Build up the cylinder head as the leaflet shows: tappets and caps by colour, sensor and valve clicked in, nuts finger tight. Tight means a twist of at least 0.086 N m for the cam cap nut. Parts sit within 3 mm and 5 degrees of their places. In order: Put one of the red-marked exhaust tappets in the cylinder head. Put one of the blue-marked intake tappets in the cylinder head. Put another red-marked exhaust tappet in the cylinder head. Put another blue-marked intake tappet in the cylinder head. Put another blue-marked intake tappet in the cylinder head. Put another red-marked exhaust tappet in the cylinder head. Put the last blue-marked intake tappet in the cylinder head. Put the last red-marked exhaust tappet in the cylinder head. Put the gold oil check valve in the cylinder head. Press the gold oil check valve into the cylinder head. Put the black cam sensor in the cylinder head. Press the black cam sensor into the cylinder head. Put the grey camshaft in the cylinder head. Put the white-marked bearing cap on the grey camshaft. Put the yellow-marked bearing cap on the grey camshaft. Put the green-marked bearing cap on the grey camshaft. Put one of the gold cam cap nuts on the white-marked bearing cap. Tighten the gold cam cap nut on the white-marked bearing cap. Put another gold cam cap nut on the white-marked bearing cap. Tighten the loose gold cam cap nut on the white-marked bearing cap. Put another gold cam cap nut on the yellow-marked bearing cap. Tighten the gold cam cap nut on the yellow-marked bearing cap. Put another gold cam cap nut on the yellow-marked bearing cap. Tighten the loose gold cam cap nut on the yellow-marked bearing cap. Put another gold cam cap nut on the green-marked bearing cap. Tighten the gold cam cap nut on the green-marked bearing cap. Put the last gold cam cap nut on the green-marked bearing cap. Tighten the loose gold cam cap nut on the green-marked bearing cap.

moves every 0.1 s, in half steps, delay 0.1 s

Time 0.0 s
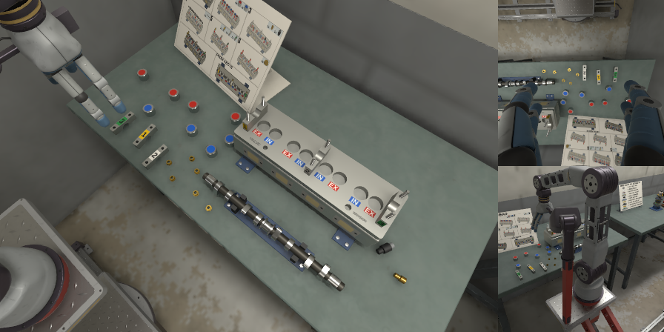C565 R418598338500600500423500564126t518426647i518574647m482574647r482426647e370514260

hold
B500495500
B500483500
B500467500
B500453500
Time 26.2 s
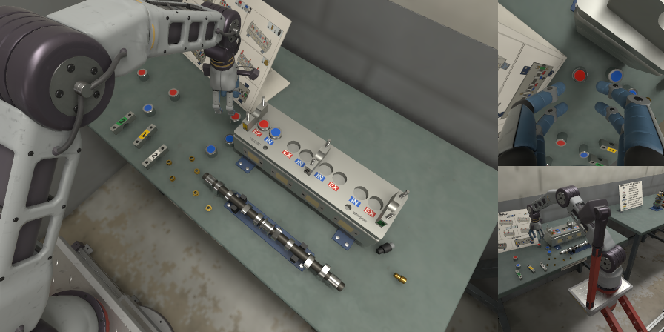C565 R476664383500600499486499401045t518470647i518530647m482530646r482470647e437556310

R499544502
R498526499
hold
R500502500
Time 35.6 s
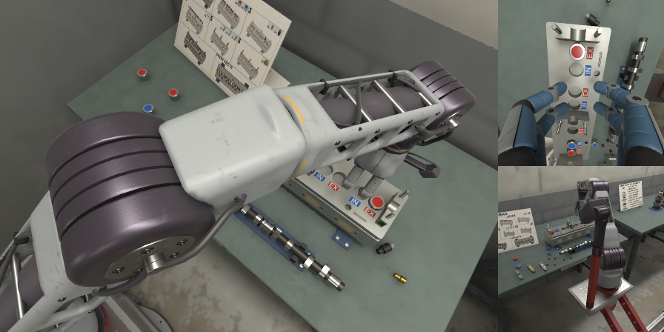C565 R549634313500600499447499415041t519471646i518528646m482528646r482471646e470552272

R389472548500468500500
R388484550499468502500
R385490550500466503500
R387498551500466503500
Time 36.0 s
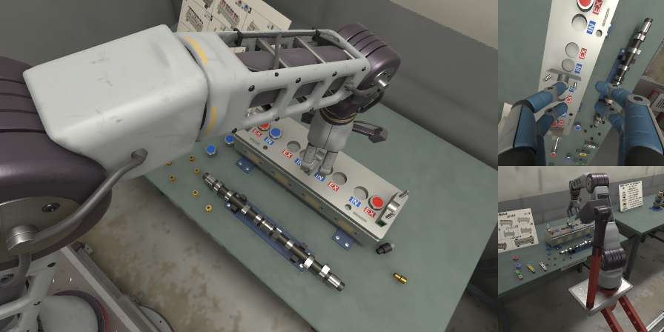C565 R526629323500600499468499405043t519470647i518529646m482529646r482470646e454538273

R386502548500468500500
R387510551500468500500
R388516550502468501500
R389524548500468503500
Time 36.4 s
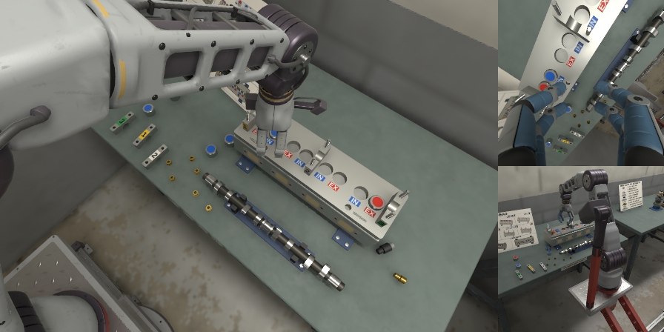C565 R501630334500600499492499400043t519470647i518529646m482529646r482470646e440531274

R389528548500468500500
R392540548500470500500
R396550546502470501500
R404564542500472503500
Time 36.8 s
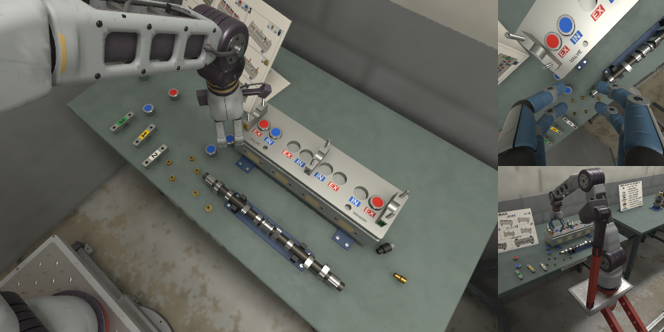C565 R478638343501600499515499401043t519470647i518529646m482529646r482470646e430528278

R414576537500476503500
R432590529500480500500
R451598521500486500500
R470594514502492501500
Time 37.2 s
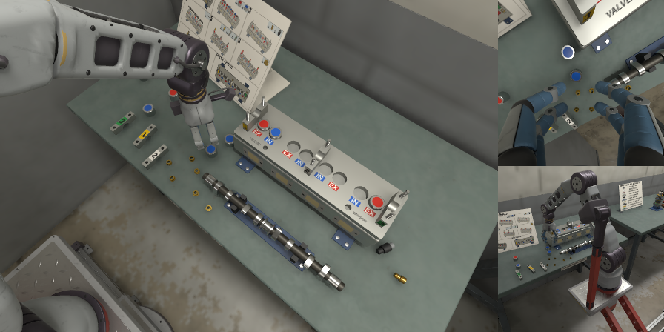C565 R462655350501600499531499405043t519470647i518529646m482529646r482470646e426532286

R485582506502496501500
R494562500
R497544500
R500526500
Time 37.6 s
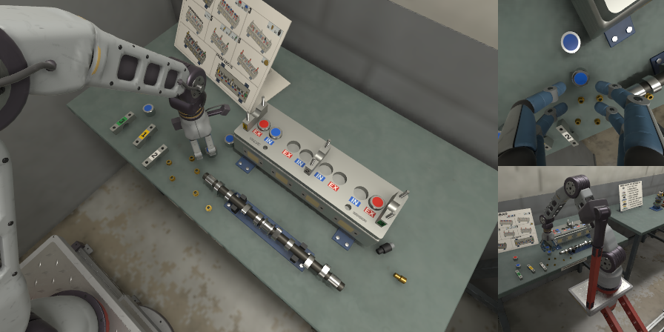C565 R459671352500600499534499406043t519470647i518529646m482529646r482470646e429538295

hold
hold
hold
R500512500
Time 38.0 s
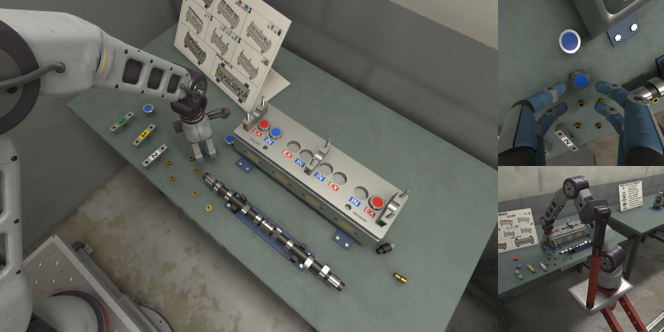C565 R459673352500600499534499406043t519470647i518529646m482529646r482470646e430540297

R501522498
R500528500
R500526500t500502500i500499500m500499500r500501500
R500524500t500505500i500495500m500495500r500505500
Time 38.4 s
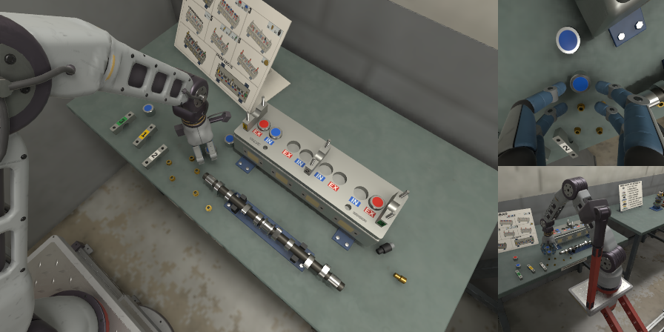C565 R459677352500600499534499406043t519470647i518529646m482529646r482470646e431542299

R500516500t500508500i500492500m500492500r500508500
R502508501t500510500i500490500m500490500r500510500
R500504500t500505500i500494500m500491500r500510500
Rt500505498i500492497m500494498r500506498
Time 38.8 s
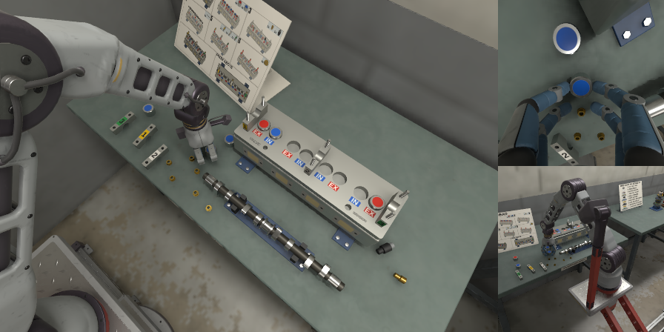C565 R459680352500600499534499406031t519477647i518524647m482521646r482478646e432544301

Rt500511495i500482493m500488495r500512495
Rt500517493i500475490m500482492r500517492
Rm500486494
R500498500t500519493i500473490m500490496r500510496
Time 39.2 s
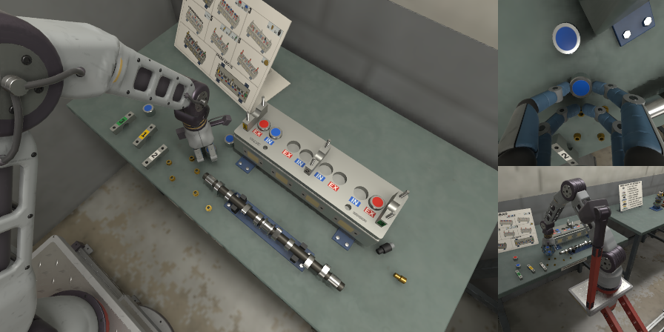C565 R459680352500600499534499406029t519478646i518523646m482506641r482493641e432544301

R500484500
R502466501
R503444500
R504424498
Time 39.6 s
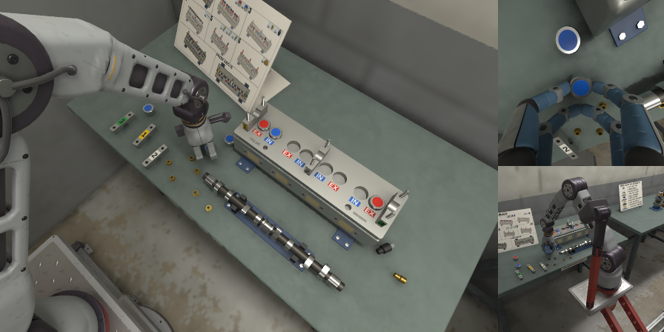C565 R459676352500600499534499406028t519478646i518523646m482506641r482494641e431542299

R512402495500504500500
R523390491500508500500
R540388484500512500500
R555392478500516500500
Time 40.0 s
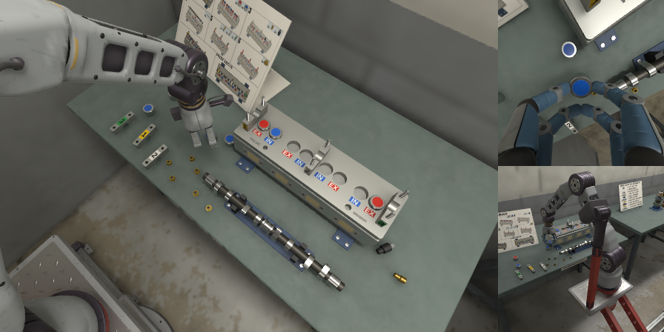C565 R462655350500600500530500405028t519478646i518523646m482506641r482494641e427533289

R571404471500522500500
R585416467499526502500
R596432463497530500500
R602444460498532499500
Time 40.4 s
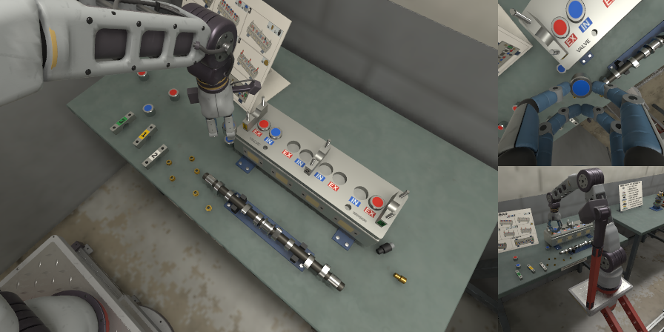C565 R478635344499600500514500401028t519478646i518523646m482506641r482494641e429528279

R605456455500534500500
R609466453500534500500
R613474456498534499500
R613482456498534499500
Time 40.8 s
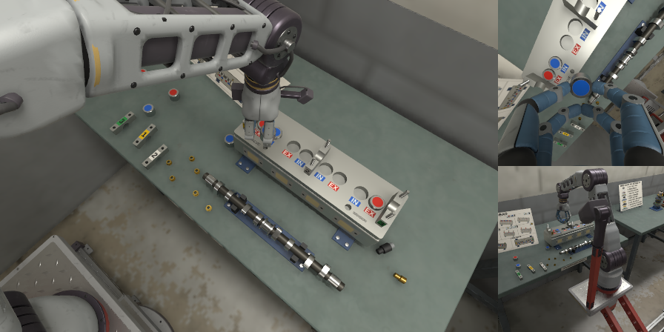C565 R501626335499600500489500401028t519478646i518523646m482506641r482494641e437530274

R614492454498534499500
R615498453501536498500
R614508454501536498500
R612516453498534499500
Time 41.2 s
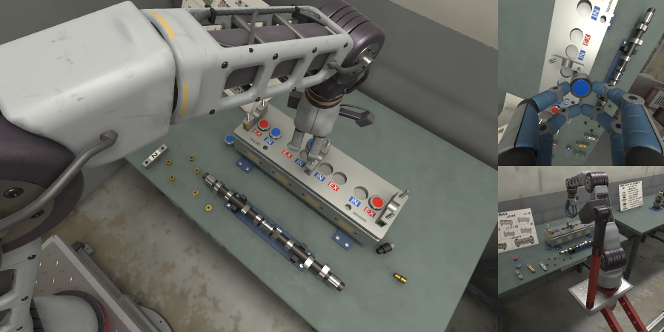C565 R525625326499600500464500407028t519478646i518523646m482506641r482494641e450536274

R608530455498534499500
R603542458500532500500
R586556465501526498500
R564568473498520499500
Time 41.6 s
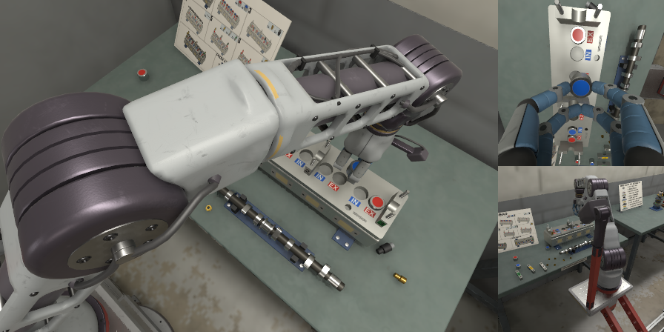C565 R548632317499600500443499418028t519478646i518523646m482506641r482494641e466548273

R538568482498512499500
R522566492500506497500
R507550498
R502536501
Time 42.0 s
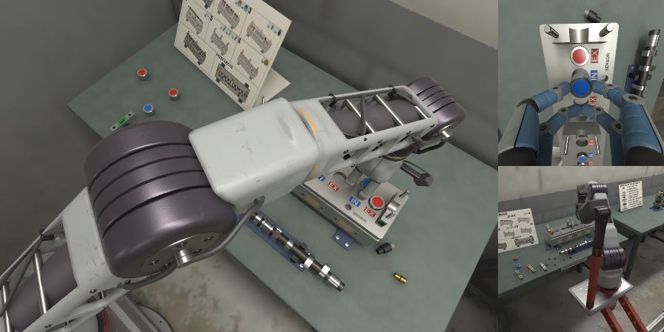C565 R555646314500600500436499423028t519478646i518523646m482506641r482494641e474557273

R500516500500500500500
R500504500
hold
hold
R500506500
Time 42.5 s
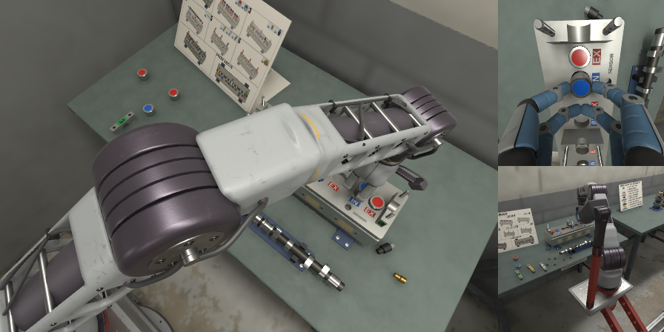C565 R555649314500600500436499423028t519478646i518523646m482506641r482494641e475559274

R502510501
R502512501
R500508500
R498508499
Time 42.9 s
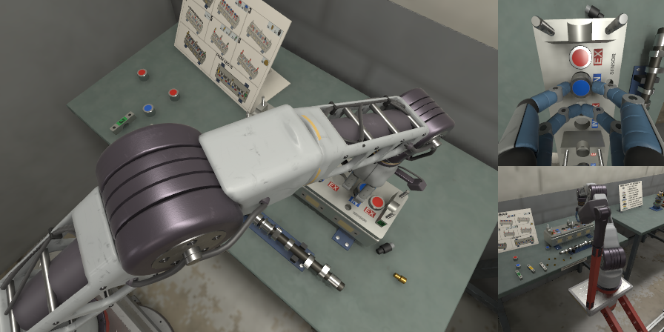C565 R556651314500600500436499423028t519478646i518523646m482506641r482494641e476559274

R500508500
R500510500
R499512502
R500510500
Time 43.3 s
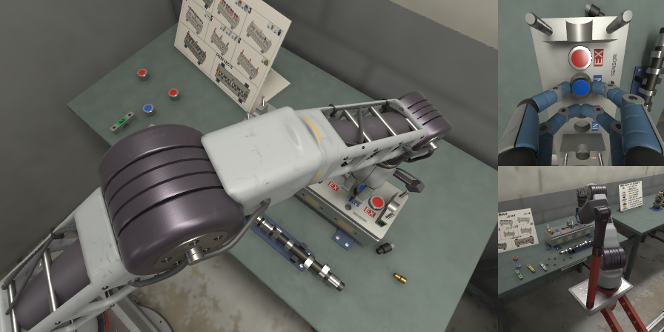C565 R556652314500600499436499423028t519478646i518523646m482506641r482494641e476560274

R500510500
hold
hold
R500502500t500514496i500479493m500495498r500505498
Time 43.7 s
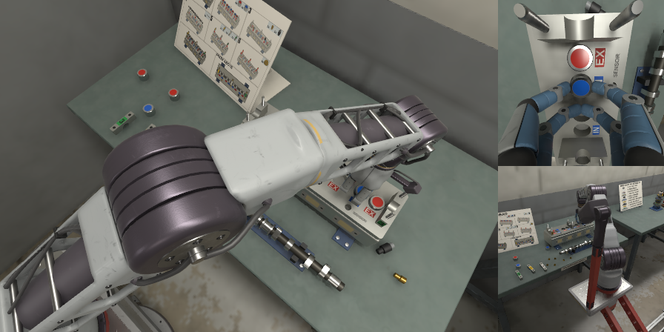C565 R555654314500600499436499423028t519478646i518523646m482506641r482494641e476561274

Rt500505499i500493498m500498499r500502499
Rt500499500i500501500m500501500r500499500
hold
Rt500499500m500501500r500499500
Ri500501500m500501500r500499500
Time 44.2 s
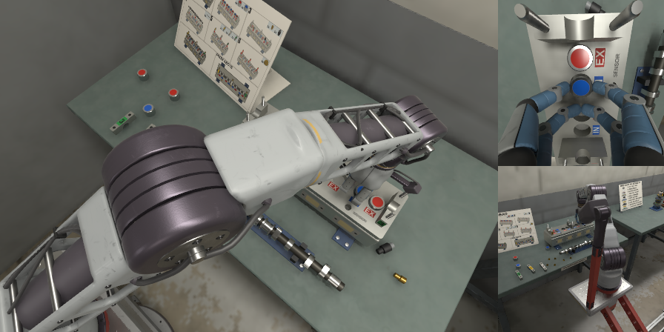C565 R555654314500600499436499423032t519476647i518525646m482507641r482492641e476560274

Rt500497500i500503500m500503500r500497500
Rt500492500i500507500m500511502r500489502
Rt500488500i500511500m500520504r500481504
Rt500488500i500512500m500519504r500482504
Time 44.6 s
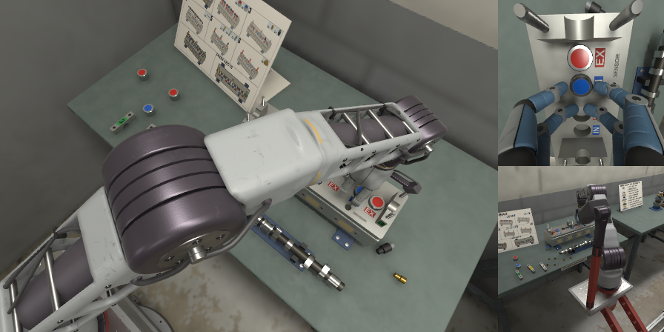C565 R555654314500600499436499423040t519472646i518528646m482514643r482486642e476560274

Rt500491500i500510500m500513503r500487503
Rm500507502
Rt500499500i500502501m500504501r500496501
Rt500504500i500496501
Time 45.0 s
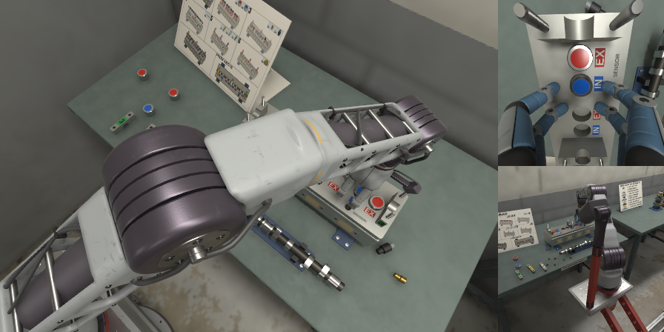C565 R555654314500600499436499423061t519461646i518539646m482529646r482471646e476561275

Rt500505500
Rt500505500i500495500
Rt500504500i500495500
Rt500506499i500491498m500491498r500508498
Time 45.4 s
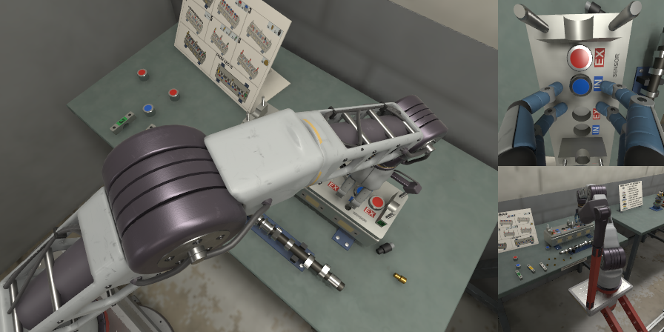C565 R555654314499600499436499423053t519466646i518536647m482531647r482469646e476561274

Rt500512498i500481496m500482496r500517496
Rt500499500i500499500m500502500r500497500
Rt500495501r500491502
Ri500509502
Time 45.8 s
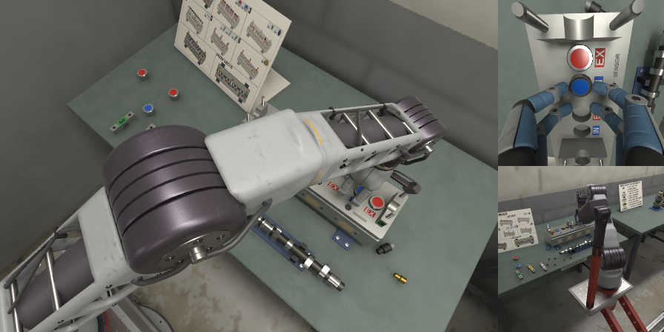C565 R555654314500600499436499423038t519472646i518526645m482524645r482475645e476561275

Rt500496501m500506501
R500498500t500499500i500504501
R500486500m500503501
R499470502t500502500i500499500m500499500r500501500
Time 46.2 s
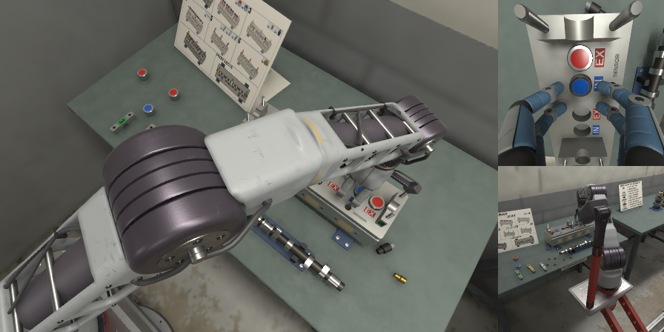C565 R555654314499600499436499423049t519467647i518533647m482532647r482468647e476561274

R495448503500498500500i500496499m500496499r500504499
R486434507500494500500t500508498i500487497m500488497r500512497
R467432517500484500500t500501500i500499500m500499500r500501500
R444438529500474500500i500502501r500497501
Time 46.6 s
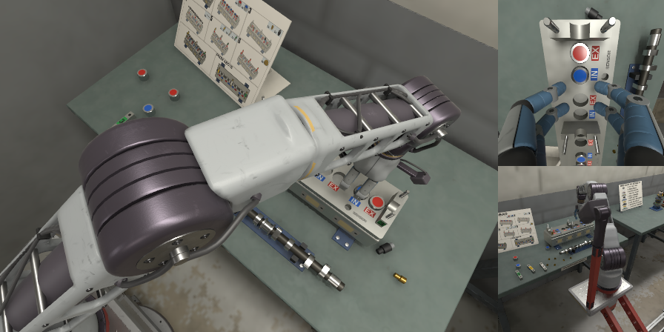C565 R553643315500600500439500421037t519472646i518526645m482526645r482475645e474557274

R421448541500464500500
R406456549500456500500
R398468553502452501500
R395476553500452503500
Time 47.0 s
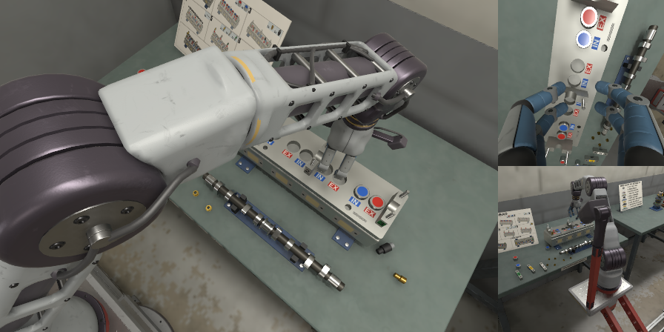C565 R536632324500600500463500407043t519470646i518530647m482530646r482470646e462545275

R394482555499452502500
R393488556500450500500
R391490555500450500500
R394494555500450503500
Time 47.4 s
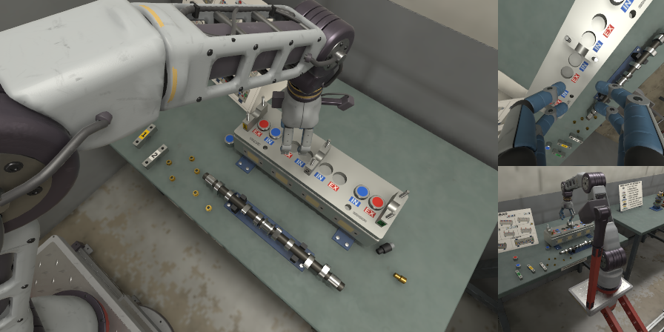C565 R513629335500600500499500400044t519470647i518530647m482530646r482470646e448536277

R394498555500450503500
R394500555502450501500
R393502556500450500500
R393504556500452500500
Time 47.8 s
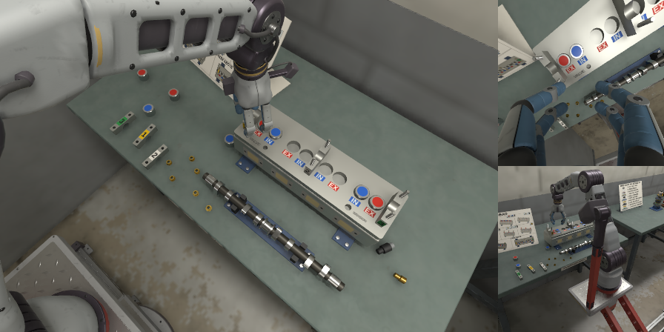C565 R491628346500600500535500406044t519470647i518530647m482530646r482470646e436531279

R393508556502452501500
R393508553502450501500
R394514555499450502500
R394516555499450502500
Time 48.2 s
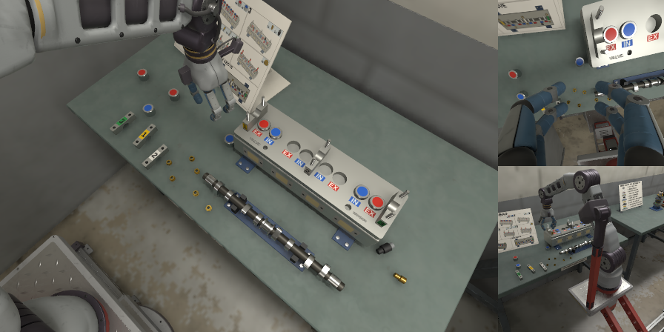C565 R468630357500600500566499425044t519470647i518530647m482530646r482470646e426529283

R396522556502452501500
R395524553502452501500
R395528553500452500500
R397532555500452500500
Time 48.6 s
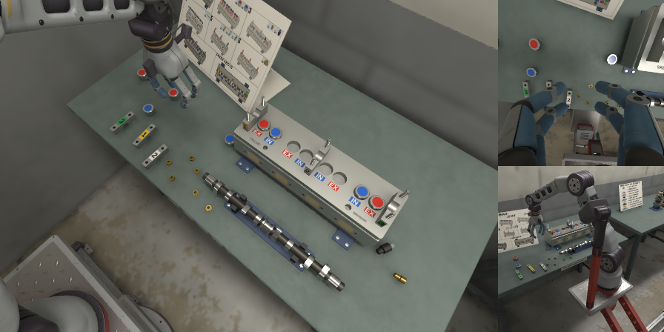C565 R446635369500600499588499453044t519470647i518530647m482530646r482470646e418531289

R400542554500452503500
R402550551500454503500
R409562546502458501500
R417574543502462501500
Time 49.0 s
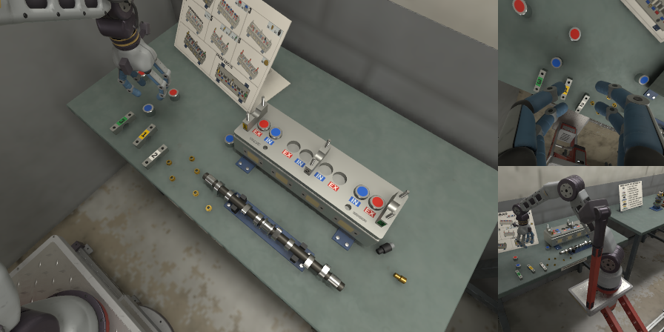C565 R424644380500600499599500486044t519470647i518530647m482530646r482470646e410535298

R435586534502470501500
R453590525500478500500
R473584514500488500500
R488574505502494501500
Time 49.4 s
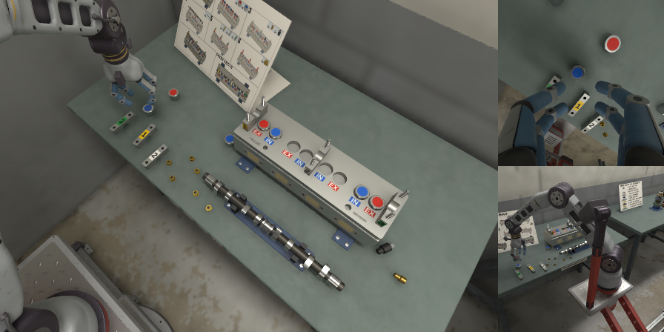C565 R412662386501600499600500506044t519470647i518530647m482530646r482470646e405544309

R497554500
R500536500
R500518500
hold
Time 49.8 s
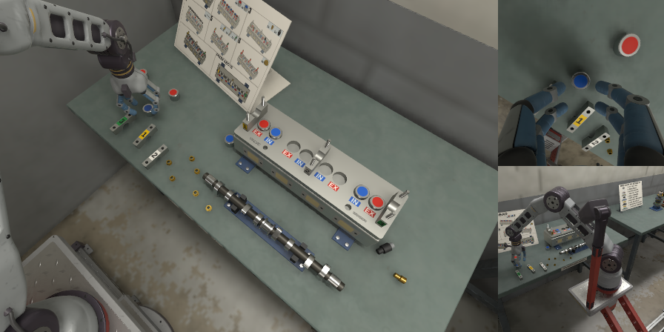C565 R411673387500600499600500508044t519470647i518530647m482530646r482470646e405550315

hold
R500510500
R500522500
R500528500
R500526500t500502500i500498500m500499500r500501500
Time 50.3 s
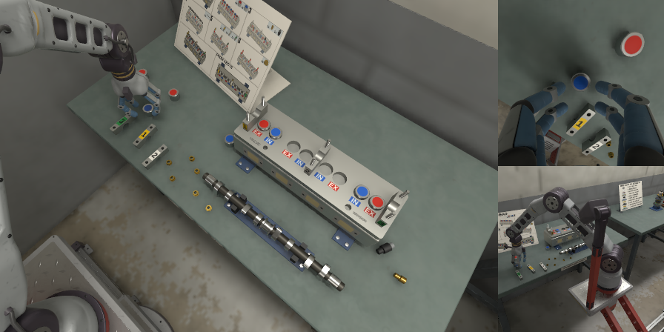C565 R411675387500600500600500508044t519470647i518530647m482530646r482470646e405551316

R500522500t500505500i500495500m500495500r500505500
R500518500t500508500i500491500m500492500r500508500
Rt500510500i500489500m500489500r500511500
R500504500t500502500i500498500m500499500r500501500
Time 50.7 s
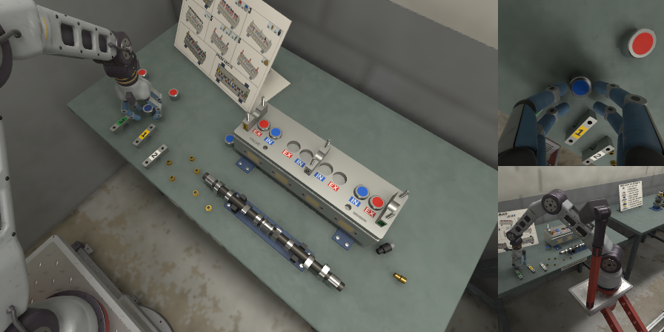C565 R411680387500600500600500508034t519475647i518525647m482526646r482474646e405554318

Rt500506497i500490496m500492497r500508497
Rt500513495i500480492m500485494r500515494
Rt500517493i500475489m500479491r500521491
Ri500477491m500486494r500514494
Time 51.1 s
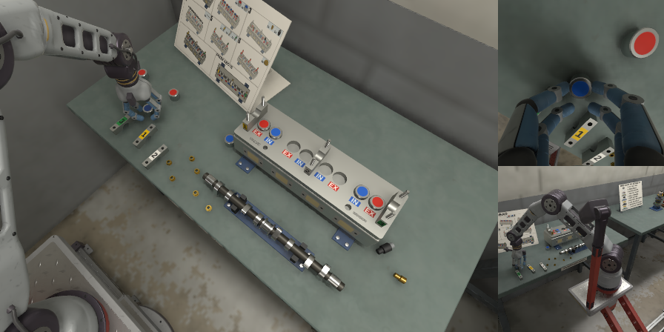C565 R411680387500600500600500508029t519477646i518522646m482515644r482485644e405554318

R500496500t500519494i500474491m500491497r500509497
R500484500i500474490
R500466500
R501444498
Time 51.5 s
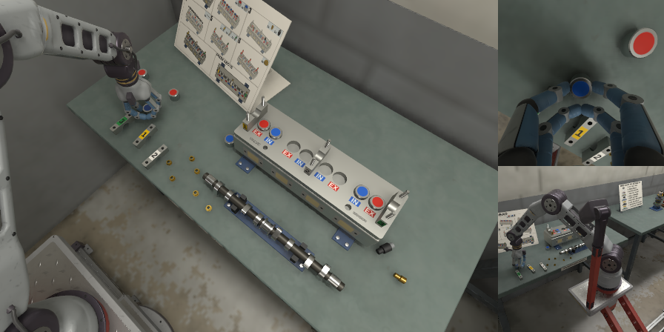C565 R411679387500600500600500508028t519478646i518522646m482506641r482494641e405553318

R504422498500502500500
R515402494500510500500
R527390489500516500500
R545390480500526500500
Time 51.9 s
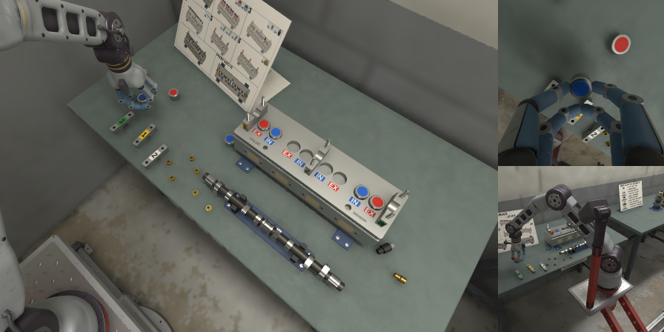C565 R412664386500600500600500505028t519478647i518522646m482506641r482494641e405546311

R559398474500534500500
R575412466500544500500
R583424463497550500500
R592438462497552500500
